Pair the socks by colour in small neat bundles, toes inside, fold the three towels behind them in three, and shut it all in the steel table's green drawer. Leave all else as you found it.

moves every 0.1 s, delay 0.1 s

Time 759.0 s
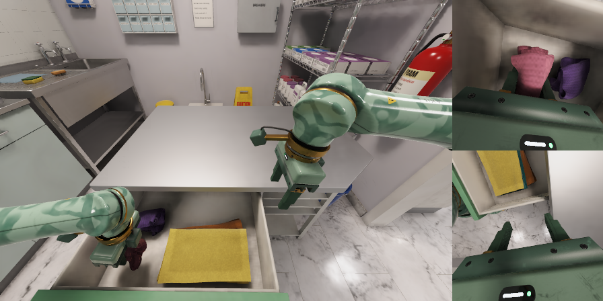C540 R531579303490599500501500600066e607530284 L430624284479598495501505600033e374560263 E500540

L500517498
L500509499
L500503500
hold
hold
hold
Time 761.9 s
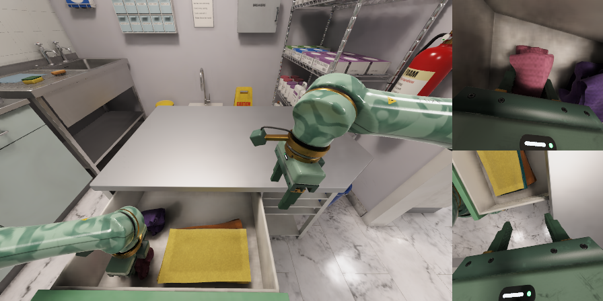C540 R531579303490599500501500600066e607530284 L430639284479598497500503600041e376569261 E500540

hold
L500500500500500500509
hold
L500499499500500500509
hold
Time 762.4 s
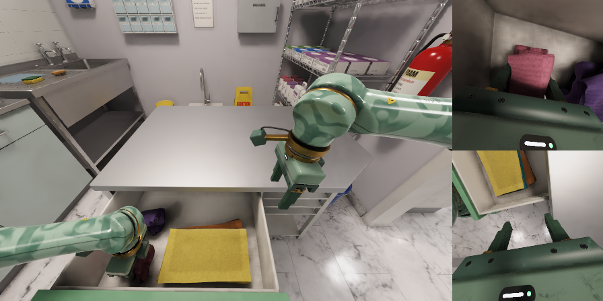C540 R531579303490599500501500600066e607530284 L430639284479598496500504600068e376569261 E500540

L500499499501500500509
hold
L500500500500501500509
hold
L500499500500500500509
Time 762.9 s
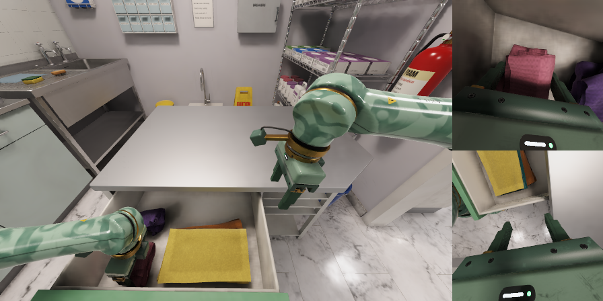C540 R531579303490599500501500600066e607530284 L430639284479598497501503600086e376568261 E500540

hold
L499499499500500500509
hold
hold
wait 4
L501492500
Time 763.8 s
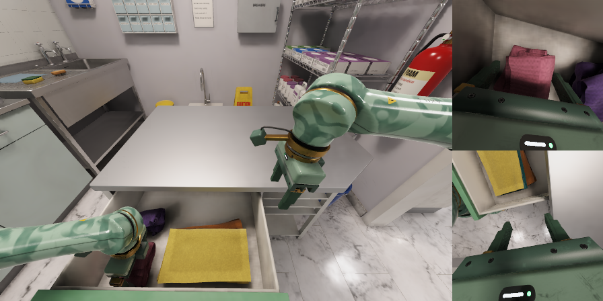C540 R531579303490599500501500600066e607530284 L430639284479598497501503600104e376568261 E500540

L502484500
L503476500
L503472501
L503470502
L503470502
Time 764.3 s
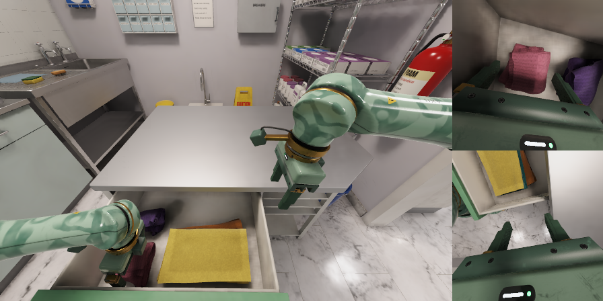C540 R531579303490599500501500600066e607530284 L431630284479598497501503600104e375564262 E500540

L502472503
L502475505
L502480504
L501485503
L500492502
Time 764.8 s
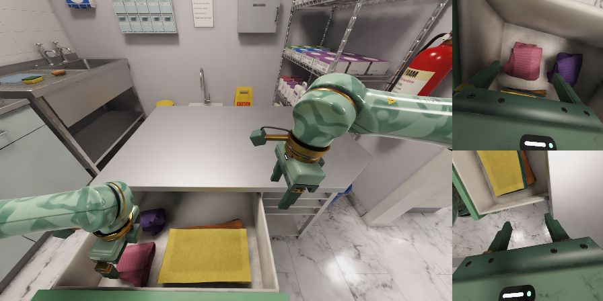C540 R531579303490599500501500600066e607530284 L433616286479598497501503600104e375557266 E500540

L500497501
hold
hold
L501497510504500500497
L502495522509500500500
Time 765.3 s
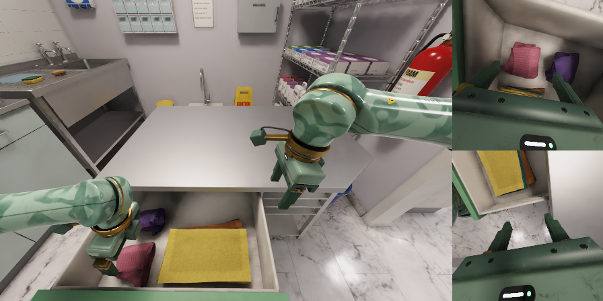C540 R531579303490599500501500600066e607530284 L433614287479598497501503600103e375556266 E500540

L503495530514499500497
L502498533517499500500
L501506530516500500497
L500513524513500500500
L500517516510500500497
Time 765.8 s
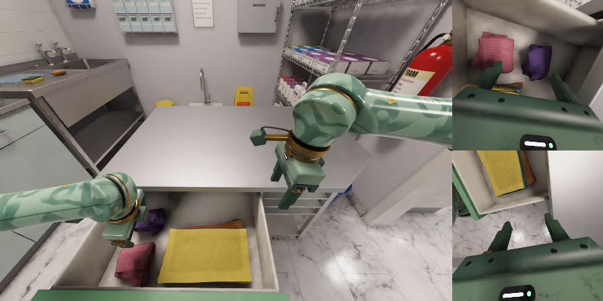C540 R531579303490599500501500600066e607530284 L434614302479596521500478598095e376558268 E500540

L500517511508500500500
L500511505505501500497
hold
L500499499500500500497
hold
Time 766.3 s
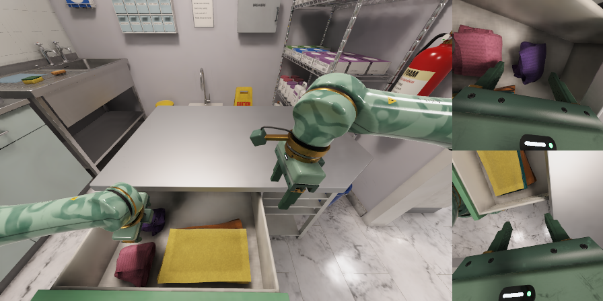C540 R531579303490599500501500600066e607530284 L434620306479593530500469595086e377563266 E500540

L500500500500500500497
hold
L500499499500500500497
L500499499
L500499499500500500497
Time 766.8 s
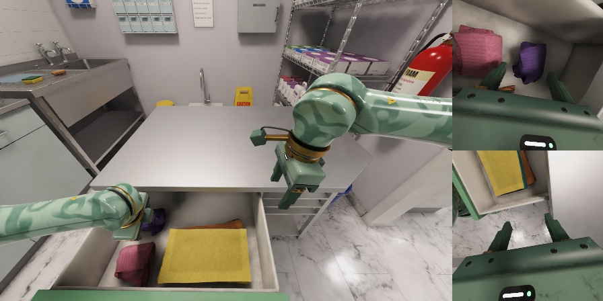C540 R531579303490599500501500600066e607530284 L434620306479593530500470595080e377563266 E500540

hold
L500500500500500500497
hold
L501502501500500500497
L501503501
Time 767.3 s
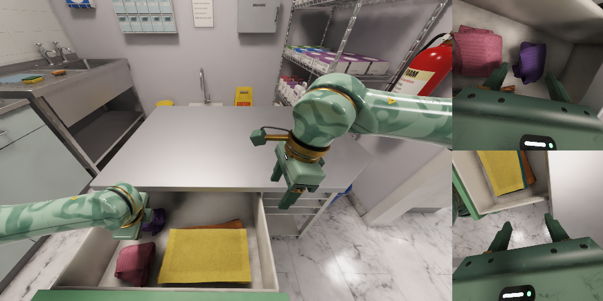C540 R531579303490599500501500600066e607530284 L433620306479593530500470595071e377563266 E500540

L500505502501500500497
L500505502
L500505501500500500497
L500505502
L500505502500500500497
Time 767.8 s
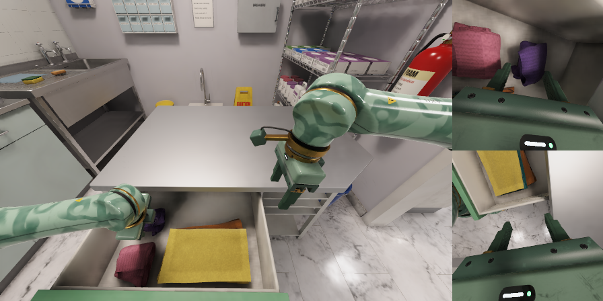C540 R531579303490599500501500600066e607530284 L434623307479593530500469595065e378564266 E500540

L500505501
L500505501500500500497
L500505501
L500505501501500500497
L500505501
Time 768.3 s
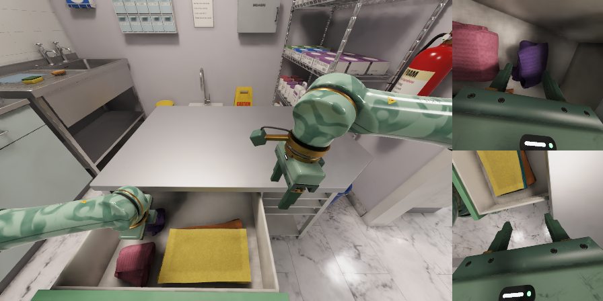C540 R531579303490599500501500600066e607530284 L434626308479593530500469595056e378566266 E500540

L500505501500500500497
L500505501
L500506500500500500497
L500506500
L500505500500500500497
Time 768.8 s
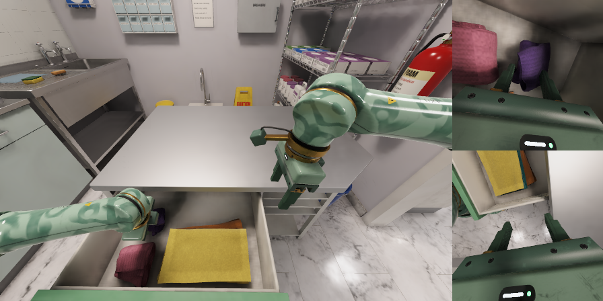C540 R531579303490599500501500600066e607530284 L434629309479593530500469595050e379567266 E500540

L500505500
L500505500500500500497
L500505500
L500505500500500500497
L500504500
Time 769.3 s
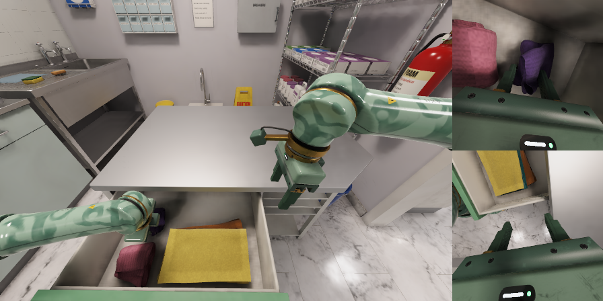C540 R531579303490599500501500600066e607530284 L434632309479593530500469595041e379569266 E500540

L500502500500500500497
hold
L500499500501500500497
hold
L500500499500500500497
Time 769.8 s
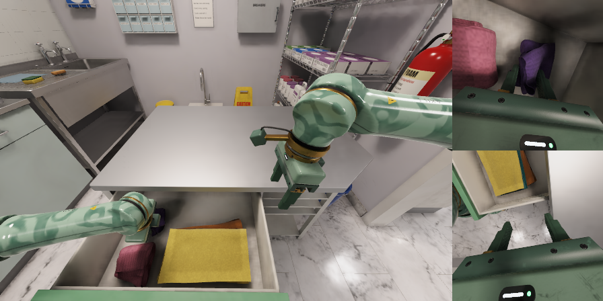C540 R531579303490599500501500600066e607530284 L434633310479593531500469595035e379569266 E500540

L500500499
L500500499500500500497
L500499500
L500499500500500500497
L500499500500500500513
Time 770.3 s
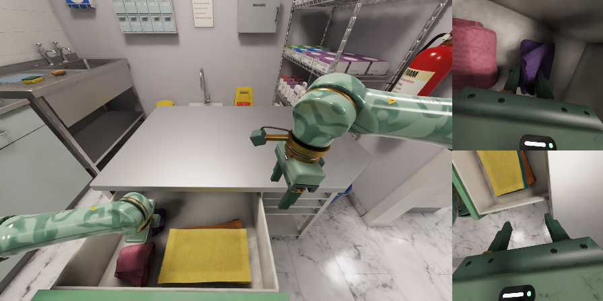C540 R531579303490599500501500600066e607530284 L434633309479593531500469595027e379569266 E500540

L500499499
L500498498500500500522
L500498497
L500497496500500500508
L500497496
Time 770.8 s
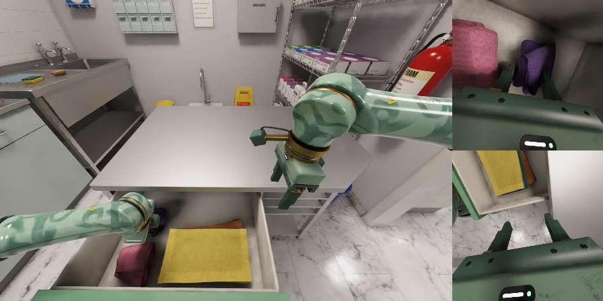C540 R531579303490599500501500600066e607530284 L434632309479593531500469595059e379569265 E500540

L500497497500500500507
L500497497
L500497497499501500500
L500498497
L500499498500500500500
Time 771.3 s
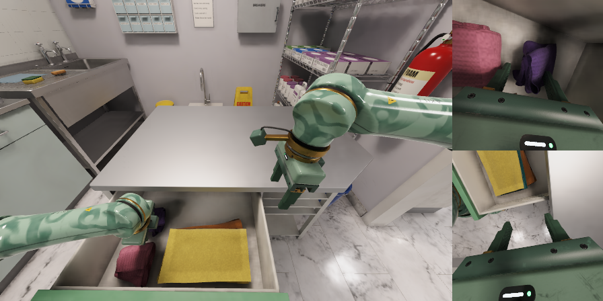C540 R531579303490599500501500600066e607530284 L434631307479593530501470595066e378568265 E500540

hold
hold
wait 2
L500494498500500500503
L500487496500500500504
L500481496
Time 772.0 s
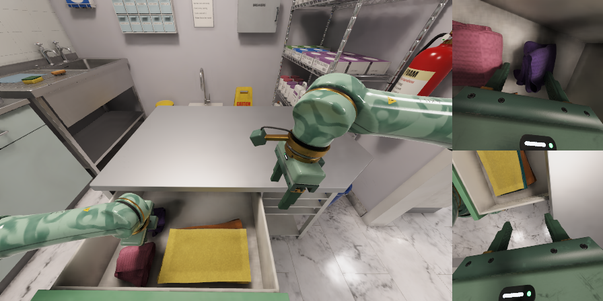C540 R531579303490599500501500600066e607530284 L434629306479593530501469595070e378568265 E500540

L499478496
L500478496
L500480497
L500484498
L500488499
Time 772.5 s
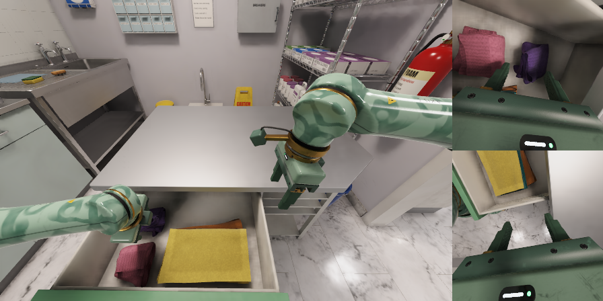C540 R531579303490599500501500600066e607530284 L434619305479593530500469595070e377563265 E500540

L500493500
hold
hold
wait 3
L500500500501500499492
L500500502
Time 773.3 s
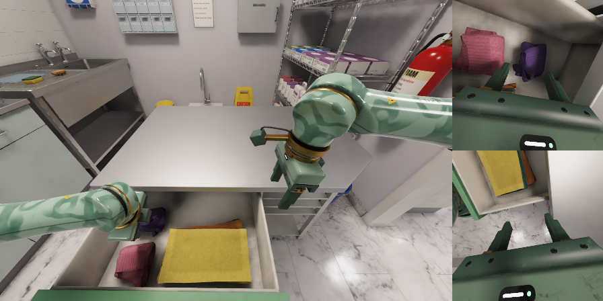C540 R531579303490599500501500600066e607530284 L434617305479593530500469595070e376561266 E500540

L500500503501500500492
L501501504
L501501504501500500492
L501501503
L501500502501500500492
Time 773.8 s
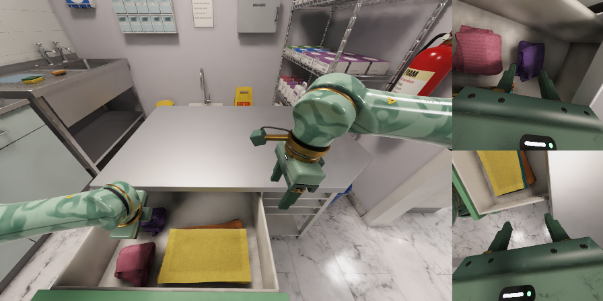C540 R531579303490599500501500600066e607530284 L434617306480593531500468595046e377562266 E500540

L501500502
L500500501500500500492
hold
L500499500500500500492
hold
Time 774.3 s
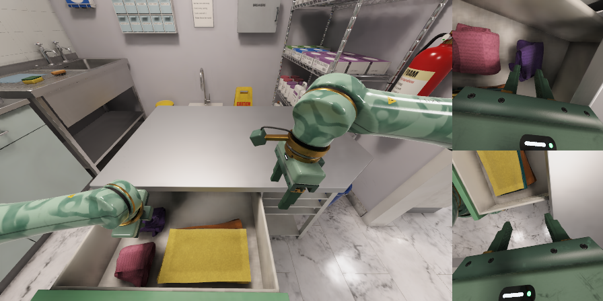C540 R531579303490599500501500600066e607530284 L434618307480593532500467595030e377562266 E500540

L500499500500500500492
hold
hold
L500501501501500500500
L500502503502500500500
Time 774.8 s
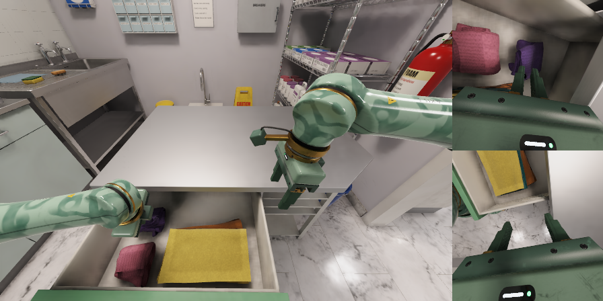C540 R531579303490599500501500600066e607530284 L434617308480593532500467595014e377562266 E500540

L500503504502500500500
L500503504503500500500
L501504504503500500500
L501504504503500500500
L500504504503500500500
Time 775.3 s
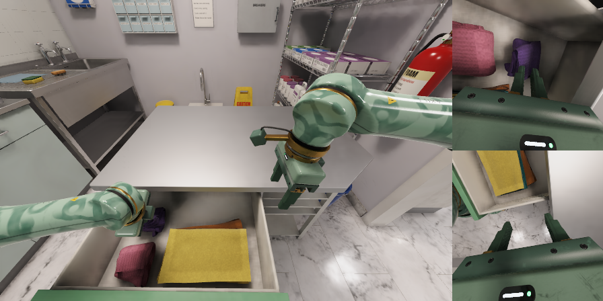C540 R531579303490599500501500600066e607530284 L434619310480591536500463593014e377564266 E500540

L500504503
L500504503503500500500
L500504503503500500500
L500504502503500500500
L500505501503500500500
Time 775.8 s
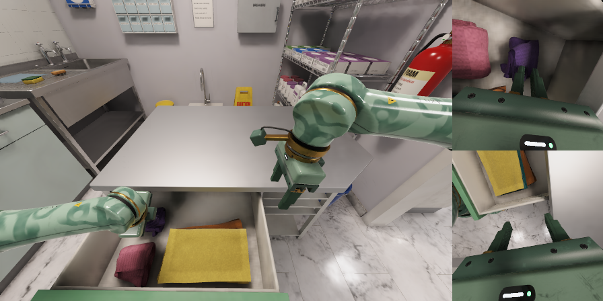C540 R531579303490599500501500600066e607530284 L434622312480589540500459591014e378566265 E500540

L500505501
L500505500
L500505500501500500500
L500505499
L500505499
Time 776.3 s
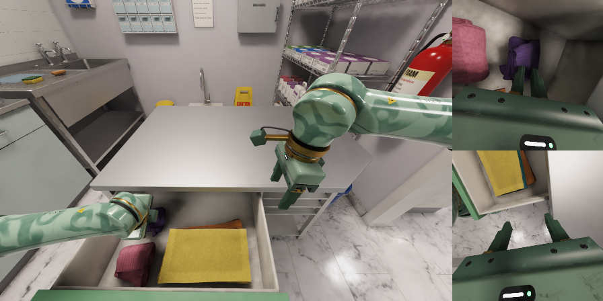C540 R531579303490599500501500600066e607530284 L434625312480588543500456590014e378567265 E500540

L500506498
L500506498
L500505498
L500505498
L500505498
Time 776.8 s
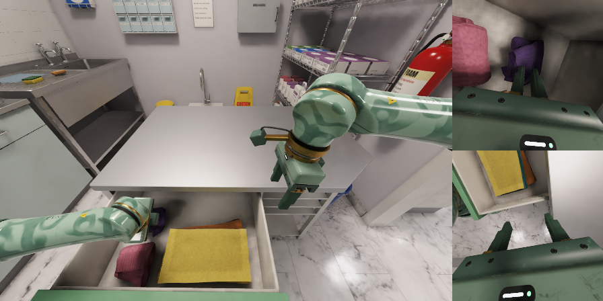C540 R531579303490599500501500600066e607530284 L434628312480588543500456590014e378569264 E500540

L500506498499500500500
L500505498
L500505497499500500500
L500505496499500500500
L500505496499500500500
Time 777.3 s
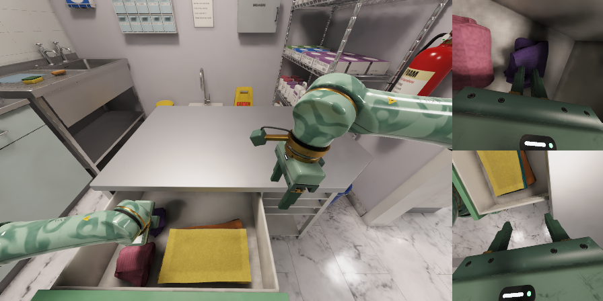C540 R531579303490599500501500600066e607530284 L434631311480589542500458591013e378570264 E500540

L500504497499500500500
L500503497499500500500
L500502498
hold
hold
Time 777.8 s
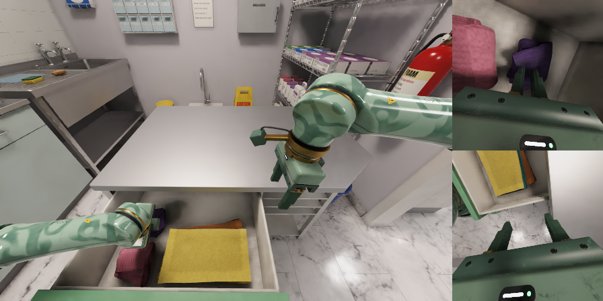C540 R531579303490599500501500600066e607530284 L434632309479589540500459591013e378571263 E500540

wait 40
L500501499
L500503497
L500504496499500500500
L500504496
hold
hold
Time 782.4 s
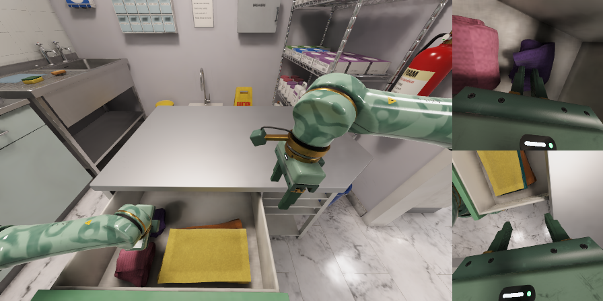C540 R531579303490599500501500600066e607530284 L434634308479589540500459591013e378571263 E500540

L500501499
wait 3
L500495498
L500489497499500501500
L500482496
L500479495498500500500
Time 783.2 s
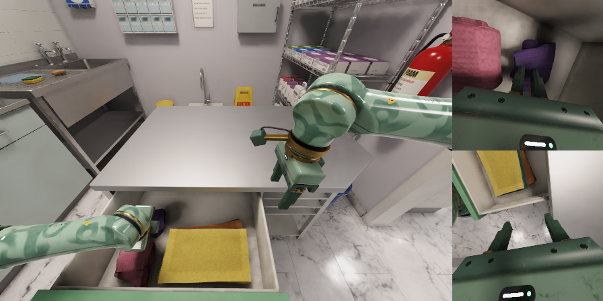C540 R531579303490599500501500600066e607530284 L434632307479590539500460592014e378571263 E500540

L500477493496500500500
L500477492494500500500
L500478492494500500500
L500478492494500500500
L500479493494500500500
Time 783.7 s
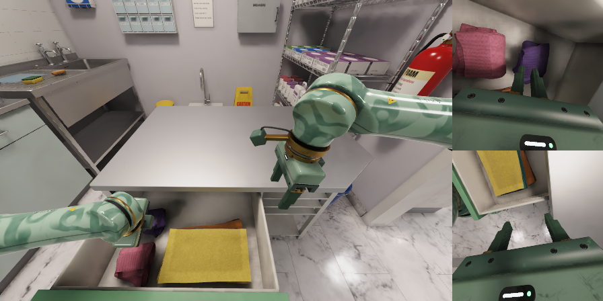C540 R531579303490599500501500600066e607530284 L434621304479592533500467594014e377565264 E500540

L500482493494500500500
L500486494495499500500
L500489495496500501500
L500494497498500501500
hold
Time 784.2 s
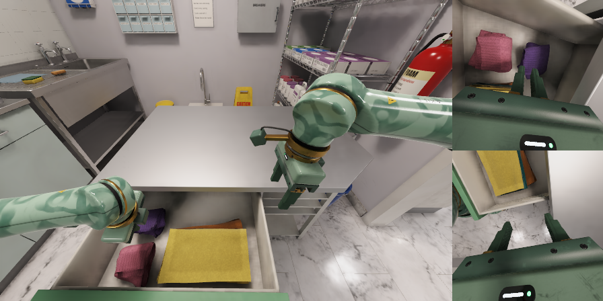C540 R531579303490599500501500600066e607530284 L434612301479595524501476597014e376559267 E500540

hold
L500499500
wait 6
L502489500499500498500
L504476501499501497500
L506463502498501496500
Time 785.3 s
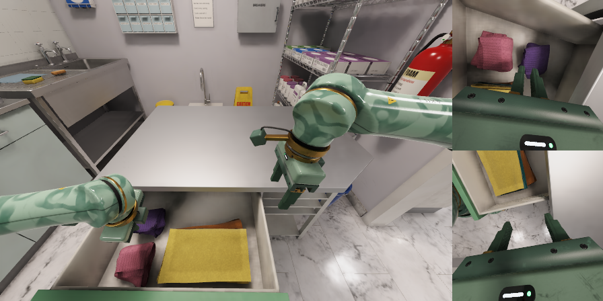C540 R531579303490599500501500600066e607530284 L435610300479595523500477597014e377558267 E500540

L507457503497501495500
L507457503497501495500
L506462502497501496500
L505469501498500497500
L504476501498500497500
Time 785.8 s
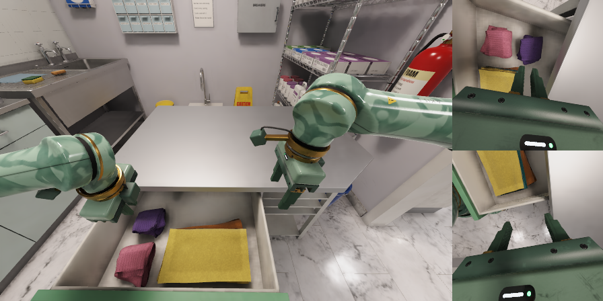C540 R531579303490599500501500600066e607530284 L438590302487597519501481598014e376546270 E500540

L502487501
hold
hold
hold
L500499499 B497500500
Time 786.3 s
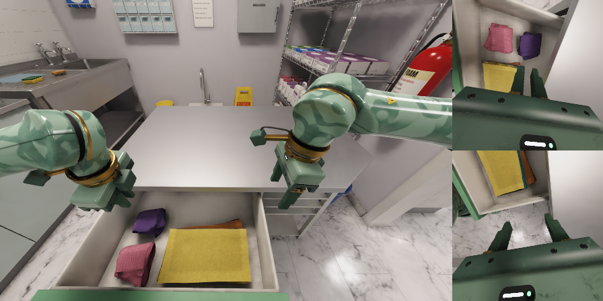C540 R531579303490599500501500600066e607530284 L439584302490598517500483598014e376542270 E500540

B487500500
B473499500
B459498500
B448498500
B441498499
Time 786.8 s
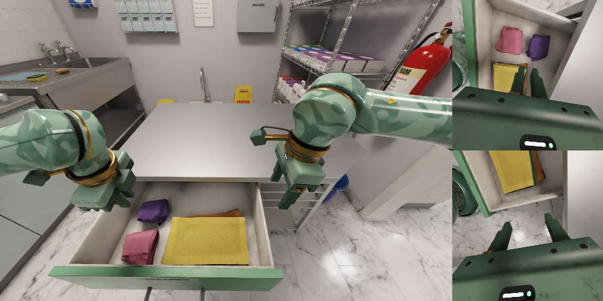C540 R531579303490599500501500600066e607530287 L439584302490598517500483598014e376542273 E500540

L500500499 B437498499
B437498500
B441498500
B448498500
B458499500
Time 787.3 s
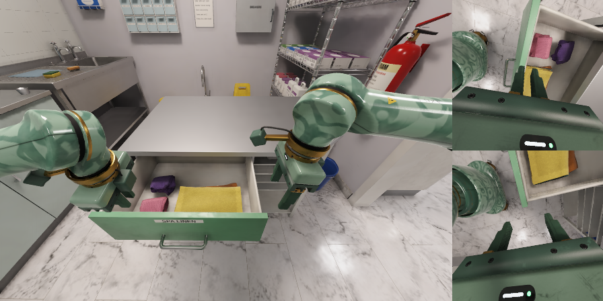C540 R531579303490599500501500600066e607530288 L439584302490598518500482598014e376542274 E500540

B471499500
B485500500
hold
hold
hold
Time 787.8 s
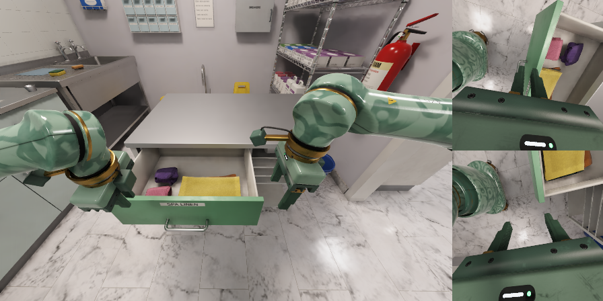C540 R531579303490599500501500600066e607530284 L439584302490598517500483598014e376542270 E500540

hold
hold
hold
L510501500501500499500
L521502500503500498500
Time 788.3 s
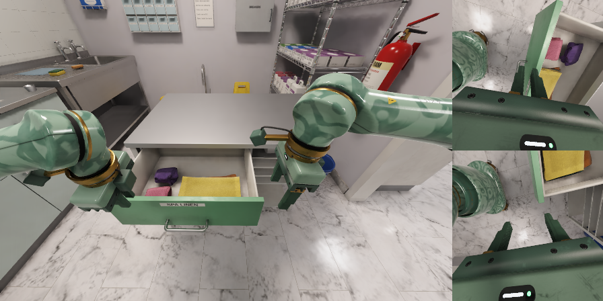C540 R531579303490599500501500600066e607530284 L439584302490598517500482598014e377542270 E500540

L530504500504501498500
L533508501505501497500
L533511501505501497500
L530513500506501497500
L528516501507501497500
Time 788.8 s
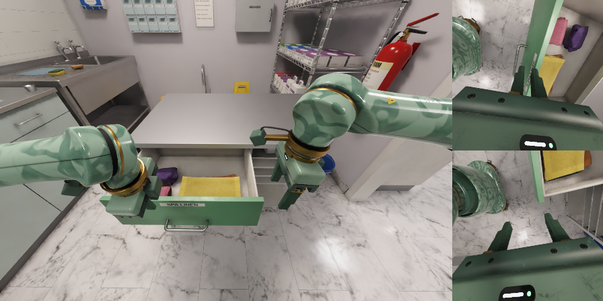C540 R531579303490599500501500600066e607530284 L455588303494597525500475597014e385544280 E500540

L526519501508501497500
L523524502508501498500e518527510
L520528501508501498500
L517531501509500498500
L513532502509500498500
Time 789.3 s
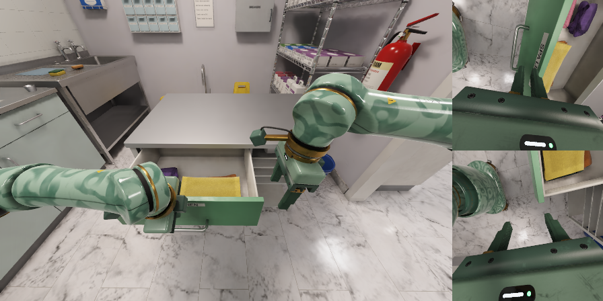C540 R531579303490599500501500600066e607530284 L467601304499592538500462592014e395555287 E500540

L508530502508501499500
L504527502507501500500
L502522502505500500500
L501517502503500500500
L500509501502500500500
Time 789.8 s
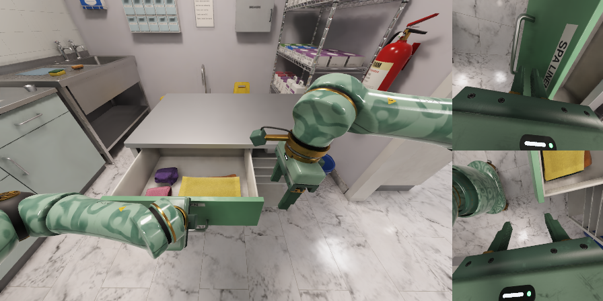C540 R531579303490599500501500600066e607530284 L470615305500587549500451587014e399570284 E500540

hold
hold
hold
L500499502
L500499505500500499500
L500499506
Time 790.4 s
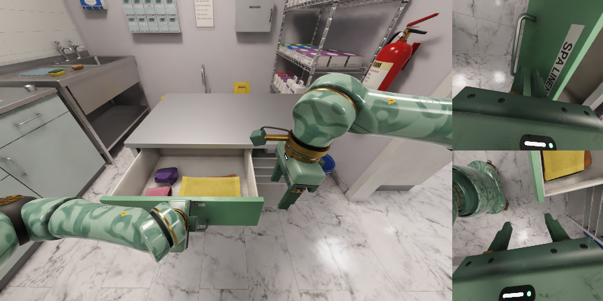C540 R531579303490599500501500600066e607530284 L470616306500587550500450587014e399572283 E500540

L499499505
L499499506
L500499507
L500499508
L500500509
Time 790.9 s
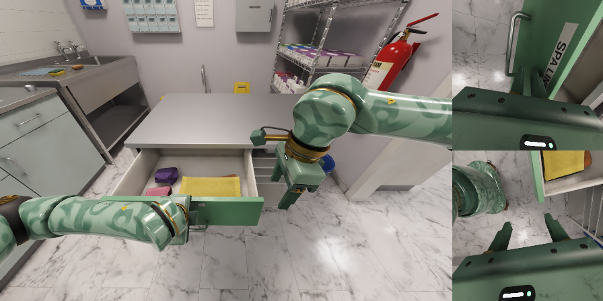C540 R531579303490599500501500600066e607530284 L470616309500587550500450587014e398571283 E500540

L500500512
L500500516
L500500519
L500500521
L500500522
